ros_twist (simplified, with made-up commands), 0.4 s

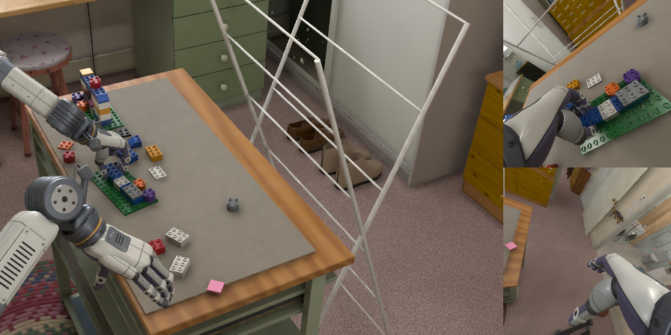R 615 -108 295, 0 0 -100, 100 0 0, 96, tips 15 -12 123, 21 106 124, 4 106 125, -13 107 122, -28 104 102. L 411 517 41, -2 0 -100, -72 -69 1, 26, tips 15 -27 124, 24 -67 125, 6 -68 125, -10 -41 61, -21 -40 55. Base. Camera 855 -947 1214, -5 79 -61, 100 9 4

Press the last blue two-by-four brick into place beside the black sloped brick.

right_twist: {linear: {x: 0.000, y: 0.000, z: 0.000}, angular: {x: 0.00, y: 0.00, z: 0.00}}
right_gripper: {position: 0.096}
right_thumb: {thumb_x: 0.000, thumb_y: 0.000, thumb_z: 0.000}
right_index: {index_x: 0.000, index_y: 0.000, index_z: 0.000}
right_middle: {middle_x: 0.000, middle_y: 0.000, middle_z: 0.000}
right_ring: {ring_x: 0.000, ring_y: 0.000, ring_z: 0.000}
right_little: {little_x: 0.000, little_y: 0.000, little_z: 0.000}
left_twist: {linear: {x: 0.000, y: 0.000, z: -0.031}, angular: {x: 0.00, y: 0.00, z: 0.00}}
left_gripper: {position: 0.010}
left_thumb: {thumb_x: 0.003, thumb_y: -0.020, thumb_z: -0.013}
left_index: {index_x: -0.002, index_y: 0.014, index_z: -0.007}
left_middle: {middle_x: 0.000, middle_y: 0.013, middle_z: -0.006}
left_ring: {ring_x: 0.000, ring_y: -0.001, ring_z: -0.007}
left_little: {little_x: -0.001, little_y: -0.003, little_z: -0.006}
cmd_vel: {linear: {x: 0.000, y: 0.000}, angular: {z: 0.000}}
